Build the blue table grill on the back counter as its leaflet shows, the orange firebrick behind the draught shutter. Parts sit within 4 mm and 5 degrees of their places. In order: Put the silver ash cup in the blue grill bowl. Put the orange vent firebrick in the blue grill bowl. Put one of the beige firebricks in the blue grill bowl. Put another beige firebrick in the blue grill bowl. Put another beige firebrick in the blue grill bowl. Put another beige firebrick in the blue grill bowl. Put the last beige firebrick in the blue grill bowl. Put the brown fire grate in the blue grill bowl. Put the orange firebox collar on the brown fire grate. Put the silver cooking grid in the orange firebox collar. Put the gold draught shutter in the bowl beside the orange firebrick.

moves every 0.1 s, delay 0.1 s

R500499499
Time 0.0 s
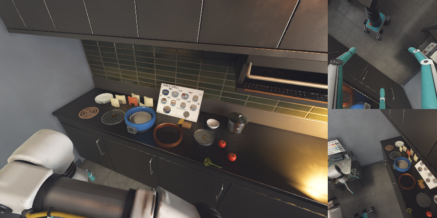C536 R437632296500600500403500522175t500404700i583548700m417548700e519588266 E513536

Rt500498499i502501499m498501499
Rt500490495i509505495m491505495
Rt500480490i517510489m483510489
Rt500477486i520512485m480512485
Rt500483489i515509488m485509488
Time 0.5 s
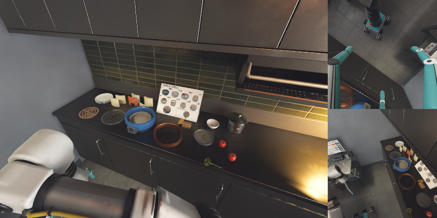C536 R437632296500600500403500522175t500387691i596556692m404556692e519588266 E513536

Rt500492494
hold
hold
hold
B501501500
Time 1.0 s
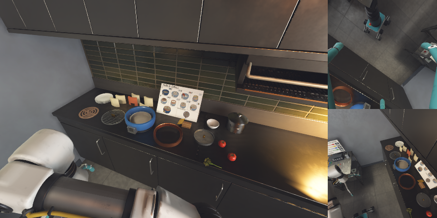C536 R437632296500600500403500522175t500375683i608562682m392562682e519588266 E513536

B504505499
B508509498
B513514498
B517519497
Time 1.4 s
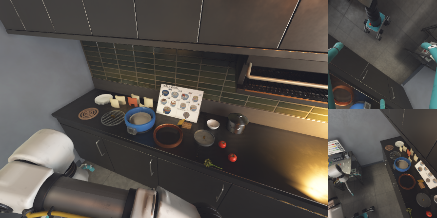C536 R436631297500600500403500522175t500375683i608562682m392562682e517588267 E513536

B521523496
B525527496
B529530495
B532534494
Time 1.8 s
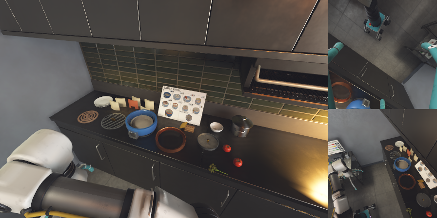C536 R436632297500600500403500522175t500375683i608562682m392562682e516588267 E513536

B535537494
B537540494
B540543493
B543546493
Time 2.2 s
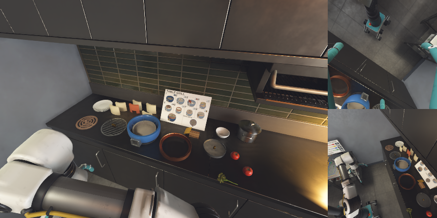C536 R436632297500600500403500522175t500375683i608562682m392562682e517588267 E513536

B545548492
B547550492
B548551492
B549552491
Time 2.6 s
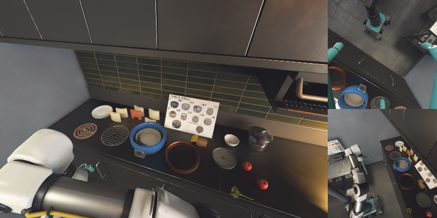C536 R436632296500600500403500522175t500375683i608562682m392562682e517588267 E513536

B549553491
B549553492
B549553492
B549552491
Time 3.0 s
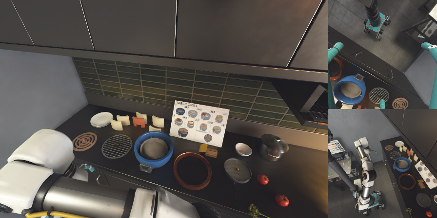C536 R437632296500600500403500522175t500375683i608562682m392562682e518588267 E513536

B549551491
B547550492
B545549492
B543546493
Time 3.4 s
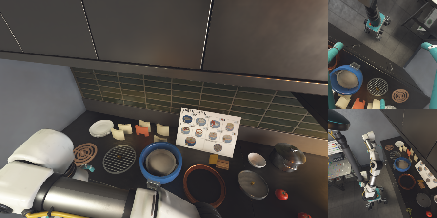C536 R437632296500600500403500522175t500375683i608562682m392562682e519588266 E513536

B541544493
B538541493
R501499498 B535538494
B532534495
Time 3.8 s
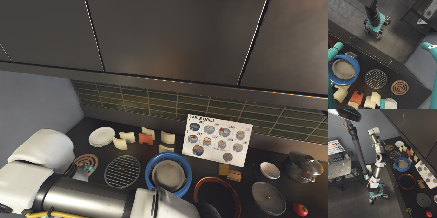C536 R437632296500600500403500522175t500375683i608562682m392562682e519588266 E513536

B529531495
B526527495
B522523496
B517519497
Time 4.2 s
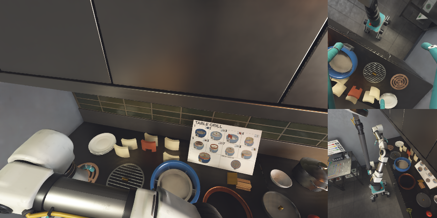C536 R437632296500600500403500522175t500375683i608562682m392562682e520588266 E513536

B513515498
B509510498
B505505499
hold
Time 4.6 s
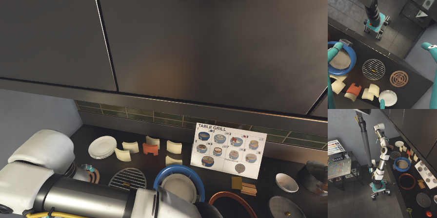C536 R438632296500600500403500522175t500375683i608562682m392562682e521587266 E513536

hold
hold
hold
hold
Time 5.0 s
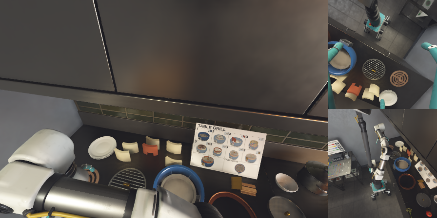C536 R437632296500600500403500522175t500375683i608562682m392562682e519588266 E513536

hold
hold
E499501
E485516
E460542
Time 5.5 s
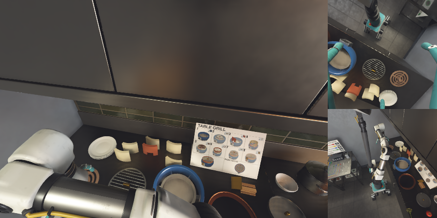C537 R436632296500600500402500522175t500375683i608562682m392562682e518588267 E513536

E437567
E429575
E444559
hold
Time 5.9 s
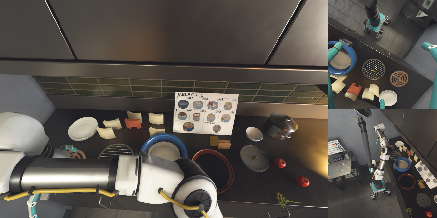C552 R422627282500600500400500497175t500375683i608562682m392562682e509583274 E499552

hold
hold
hold
hold
